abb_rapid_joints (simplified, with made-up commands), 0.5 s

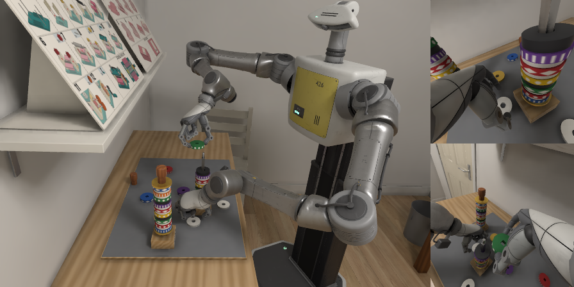R joints 82 58 -86 136 43 -66 114, 556 -40 1117, -5 34 -94, 100 3 -4, 30, tips 14 18 124, 17 81 123, 7 49 68, -11 47 60. L joints 46 45 -67 109 45 -47 55, 600 55 904, -19 -29 -94, -89 46 4, 39, tips 13 -13 128, 16 -89 129, 7 -47 80, -11 -43 71. Torso joints 816. Base. Camera 882 816 1569, -38 -82 -44, -92 40 5
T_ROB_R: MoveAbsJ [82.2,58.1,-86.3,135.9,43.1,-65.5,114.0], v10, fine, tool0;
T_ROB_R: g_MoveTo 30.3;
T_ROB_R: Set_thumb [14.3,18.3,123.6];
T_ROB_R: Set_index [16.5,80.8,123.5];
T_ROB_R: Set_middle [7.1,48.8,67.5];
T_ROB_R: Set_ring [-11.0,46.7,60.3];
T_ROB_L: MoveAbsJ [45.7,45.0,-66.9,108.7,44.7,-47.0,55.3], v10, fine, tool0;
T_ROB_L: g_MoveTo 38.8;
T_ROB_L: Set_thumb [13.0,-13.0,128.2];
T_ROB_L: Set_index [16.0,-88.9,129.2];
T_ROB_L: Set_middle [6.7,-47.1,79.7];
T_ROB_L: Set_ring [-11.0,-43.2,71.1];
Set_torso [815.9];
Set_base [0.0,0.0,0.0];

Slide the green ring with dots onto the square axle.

T_ROB_R: MoveAbsJ [83.1,57.7,-85.8,136.6,44.2,-66.5,114.7], v20, fine, tool0;
T_ROB_R: g_MoveTo 15.3;
T_ROB_R: Set_thumb [15.3,29.3,122.6];
T_ROB_R: Set_index [17.8,70.1,120.8];
T_ROB_R: Set_middle [7.2,48.1,68.1];
T_ROB_R: Set_ring [-11.0,46.8,60.3];
T_ROB_L: g_MoveTo 39.0;
T_ROB_L: Set_thumb [12.7,-12.7,128.4];
T_ROB_L: Set_middle [6.7,-47.1,79.8];
T_ROB_L: Set_ring [-11.0,-43.2,71.2];
Set_base [0.1,0.0,0.0];
